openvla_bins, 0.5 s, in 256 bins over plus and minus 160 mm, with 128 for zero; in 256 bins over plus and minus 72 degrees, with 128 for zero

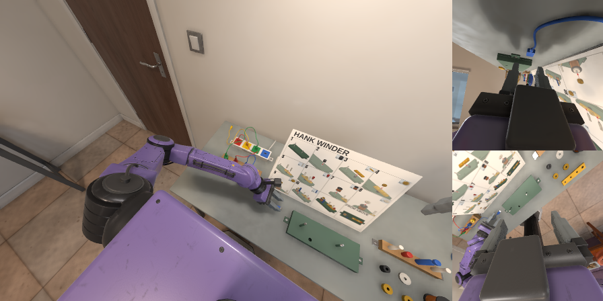R 455 160 288, 0 57 82, 48 72 -50, 94. L 223 229 647, 70 64 32, 44 -74 51, 36. Base. Camera 712, 0 -57 -82

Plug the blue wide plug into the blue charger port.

128 128 128 128 128 128 255 128 137 142 128 127 128 98 128 128 128
